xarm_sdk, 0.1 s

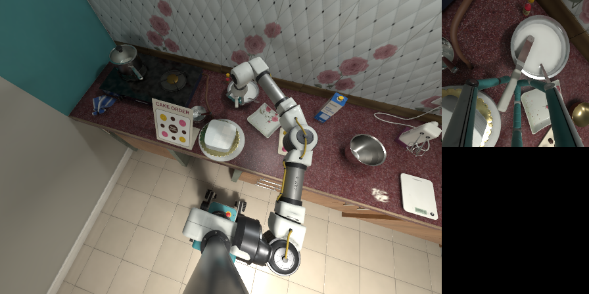R 727 114 154, 28 5 -96, 24 -97 2, 11, tips 0 -20 199, 4 7 199, -2 7 198. Base. Camera 116 14 958, 34 12 -93, 32 -95 0
arm.set_servo_cartesian([726.7, 113.8, 153.8, 178.7, -16.4, 14.2])
arm.set_gripper_position(53)
arm.move_thumb(0.0, -19.5, 199.4)
arm.move_index(3.8, 7.4, 198.5)
arm.move_middle(-2.4, 7.4, 198.3)
base.move(0.0, 0.0, 0.0)

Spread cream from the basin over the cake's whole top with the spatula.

arm.set_servo_cartesian([734.3, 118.3, 144.3, 178.6, -15.1, 13.9])
arm.set_gripper_position(358)
arm.move_thumb(0.0, 27.2, 177.9)
arm.move_index(-44.0, -24.9, 162.4)
arm.move_middle(44.1, -25.1, 162.3)
base.move(0.0, -0.1, 0.0)
